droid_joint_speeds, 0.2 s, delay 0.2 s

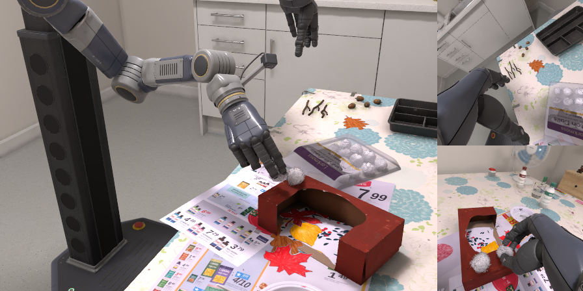R joints -56 39 67 90 126 54 -126, 605 -212 870, 46 9 -88, 49 -85 17, 12, tips 15 31 124, 23 58 125, 6 58 125, -10 41 64, -21 40 57. L joints -2 113 -121 57 103 -103 141, 561 89 1020, 7 -6 -100, 3 -100 6, 96, tips 15 12 123, 21 -106 124, 4 -106 125, -13 -107 122, -28 -104 102. Torso joints 554. Camera 851 -912 1297, -41 79 -45, 89 45 -3

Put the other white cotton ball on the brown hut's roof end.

[0.00, -0.01, 0.00, -0.02, 0.00, -0.02, 0.01, 0.88, 0.000, 0.000, 0.000, 0.000, 0.000, 0.000, 0.000, 0.000, 0.000, 0.000, 0.000, 0.000, -0.002, 0.000, 0.005, 0.00, 0.00, 0.00, 0.00, 0.00, 0.00, 0.00, 0.00, 0.000, 0.000, 0.000, 0.000, 0.000, 0.000, 0.000, 0.000, 0.000, 0.000, 0.000, 0.000, 0.000, 0.000, 0.000, 0.000]
